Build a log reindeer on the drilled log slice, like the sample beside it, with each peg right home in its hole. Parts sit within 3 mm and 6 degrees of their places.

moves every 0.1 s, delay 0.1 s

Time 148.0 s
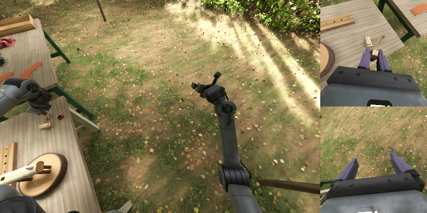C560 R566636368505564577598513483094e576634243 L314649326428569503504500600022e357576256 E517560

R500524500e501522499 L500524500e500522500
R500525500e501522498 L500525500e500523500
R500523500e501521499 L500523499e500521500
R500522500e501521499 L500522500e500520500
R500521500e500521500 L500520501e500520500
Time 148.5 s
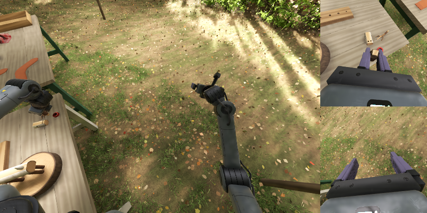C560 R566637368505564577598513483094e576634243 L314650326428569503504500600022e357577257 E517560

R499520500e499521500 L500520500e500521500
R499521500e500521500 L500520500e500521500
R500521500e500521500 L500521499e500521500
R501520500e500521500 L500520500e500520500
R500519500e500521500 L500520500e500521500
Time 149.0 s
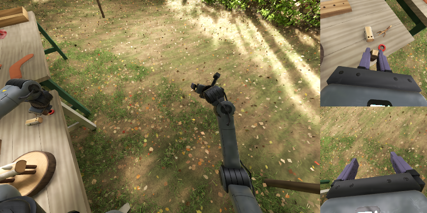C560 R566637368505564577598513483094e576634243 L314650326428569503504500600022e357576257 E517560

R499519500e499521501 L500518501e500521499
R500515500e498520502 L500515500e499520499
R500508500e499513502 L500508500e499512499
hold
hold
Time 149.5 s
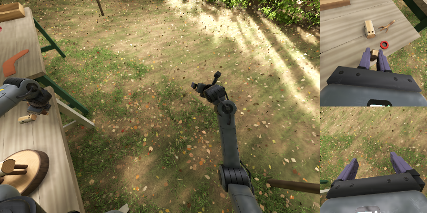C560 R566635368505564577598513483094e576632244 L314648326428569503504500600022e357575256 E517560

L500501500
hold
hold
E506499
E525497
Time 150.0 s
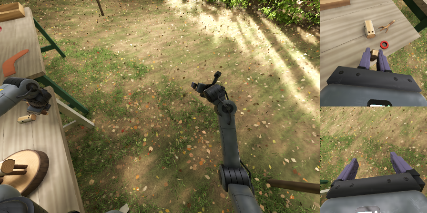C560 R566635368505564577598513483094e576632243 L314648327428569503504500600022e357575256 E517560

E556493
E589489
E617485
E635483
E642482
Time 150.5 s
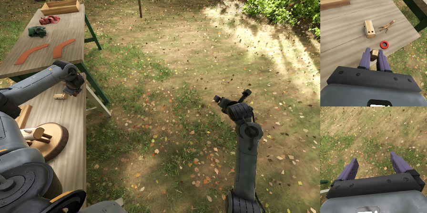C557 R613636331535564568583513446094e573633213 L365649393435569531543500590022e377576311 E540557

E636483
E617486
E588489
E552494
hold
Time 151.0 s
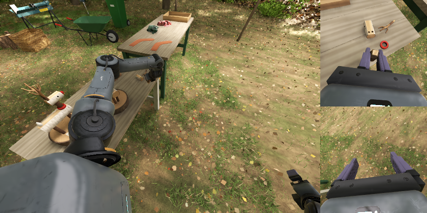C552 R649638244569564533533513407094e546634173 L489650442467569564589500546022e449577370 E577552

hold
hold
hold
hold
hold
L494495501500499500500
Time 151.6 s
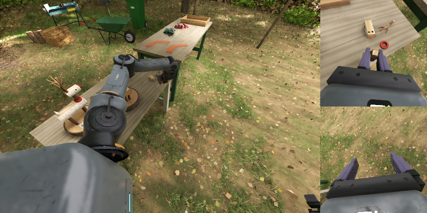C552 R650638236571564530528513405094e543635171 L500650443470569566591500542022e456577373 E580552

L486488503500498500500
L475479505500497500500
L465472506500496500500
L458470506500495500500
L454469505500494500500e471475493
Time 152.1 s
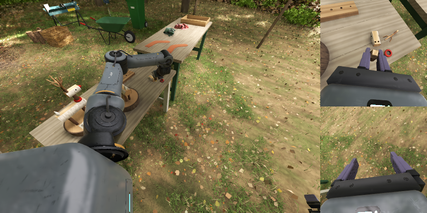C552 R650638236571564530529513405094e543635171 L484638445466569564588499547022e445570371 E580552

L453470503500494500500e472469491
L452471501500494501500e475465489
L452473497499493500500e477462486
L453474493499493500500e480456482
L453475487500493500500e483452478
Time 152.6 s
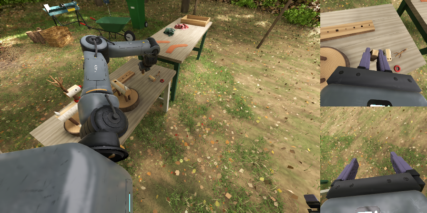C552 R650638236571564530529513405094e543635171 L458623444458569559582500558022e431550364 E580552

L454476482500493500500e487451475
L455478476500493500500e490451471
L456480471500492500500e493454469
L459483467499492500500e488465469
L461485464499493500500
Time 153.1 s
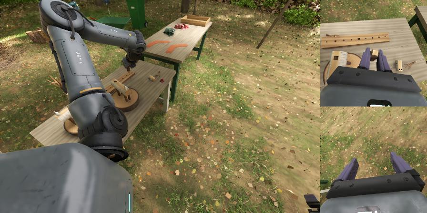C552 R650638236571564530529513405094e543635171 L434611430451569553573500568022e425525348 E580552

L463489461499493500500
L465494460499493500500
L472503466500494500500
L480509475500496500500
L489510486
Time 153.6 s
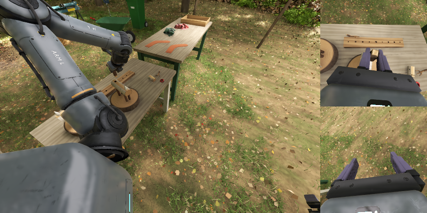C552 R650638236571564530529513405094e543635171 L417610411445569547565500576022e415519335 E580552

L496509495500499500500
hold
hold
L500500500
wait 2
L500501500
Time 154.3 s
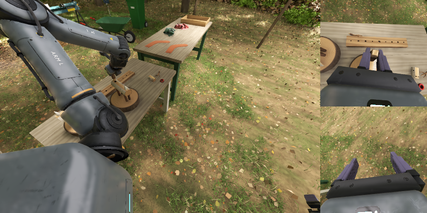C552 R650638236571564530528513405094e543635171 L416612409445569547564500576022e415520335 E580552

L500503500500499500500
L500506500500498500500
L500508500
L500508500500499501500
L500508500
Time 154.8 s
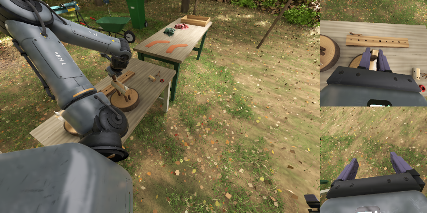C552 R650638236571564530528513405094e543635171 L416616409444569545563500578022e416522338 E580552

L500508500
L500508500
L500508499
L500507500
L500505500
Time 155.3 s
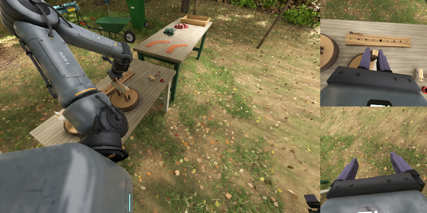C552 R650638236571564530528513405094e543635171 L416620409443569545563500578022e417523340 E580552

L500503500
hold
hold
L501501499500500500540
L501501499500500500540
L500501500500500500540
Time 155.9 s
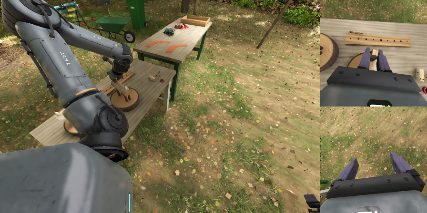C552 R650638236571564530528513405094e543635171 L416620409443569546563500578022e417523340 E580552

L500500499499500500540
L502498498499500500540
L504493497500500500532
R500500500 L507485494
L510479493e506484489
